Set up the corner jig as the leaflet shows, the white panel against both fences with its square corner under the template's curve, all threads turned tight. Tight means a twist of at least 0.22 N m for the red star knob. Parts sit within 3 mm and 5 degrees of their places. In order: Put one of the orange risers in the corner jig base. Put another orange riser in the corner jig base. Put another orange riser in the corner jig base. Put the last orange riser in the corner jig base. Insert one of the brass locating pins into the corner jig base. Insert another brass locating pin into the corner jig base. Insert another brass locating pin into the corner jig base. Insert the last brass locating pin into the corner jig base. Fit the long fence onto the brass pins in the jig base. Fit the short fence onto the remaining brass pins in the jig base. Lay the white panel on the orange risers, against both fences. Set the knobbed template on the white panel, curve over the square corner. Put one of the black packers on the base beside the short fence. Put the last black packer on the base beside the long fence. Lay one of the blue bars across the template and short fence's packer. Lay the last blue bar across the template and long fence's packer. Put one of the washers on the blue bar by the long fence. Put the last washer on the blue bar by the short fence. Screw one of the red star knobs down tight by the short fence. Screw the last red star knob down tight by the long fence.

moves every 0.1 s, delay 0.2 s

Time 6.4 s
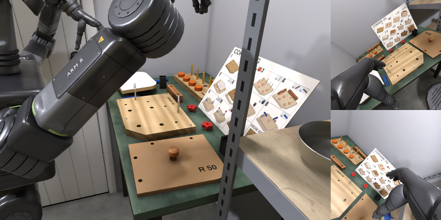C528 R509516424500600500587500549096t515488623i521606624m504606625r487607622l472604602e490514348 L430554475502599485401500484096t515512623i521394624m504394625r487393622l472396602e361561516

L500499486507503501500
L500498489505502500500
L500499491504502500500
L500499493503501500500e504494499
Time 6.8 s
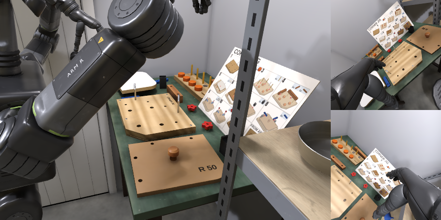C528 R510516424500600500587500549096t515488623i521606624m504606625r487607622l472604602e490514348 L430554470500600496401500490096t515512623i521394624m504394625r487393622l472396602e367555516

Le501496499
L500499498501500500500
hold
hold
